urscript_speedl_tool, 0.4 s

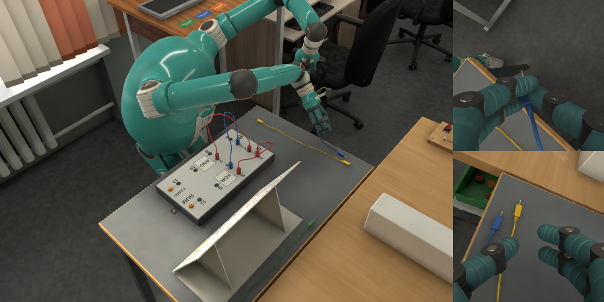R 318 976 1066, 47 71 -52, -42 -33 -84, 17, tips 0 -17 145, 12 16 147, -12 16 147. L 254 927 1337, -13 96 27, 98 15 -9, 0, tips 0 9 144, 12 1 143, -12 -12 147. Base. Camera 1109, -4 71 70, 100 5 0

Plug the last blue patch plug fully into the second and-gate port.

speedl(in_tool([-0.069, -0.093, 0.128, -0.08, 0.23, -0.03]), a=5) # right
rq_move(220) # right
set_thumb([0.000, 0.000, 0.000]) # right
set_index([0.000, 0.000, 0.000]) # right
set_middle([0.000, 0.000, 0.000]) # right
speedl(in_tool([0.000, 0.000, 0.000, 0.00, 0.00, 0.00]), a=5) # left
rq_move(255) # left
set_thumb([0.000, 0.000, 0.000]) # left
set_index([0.000, 0.000, 0.000]) # left
set_middle([0.000, 0.000, 0.000]) # left
set_base([0.000, 0.000, 0.000])
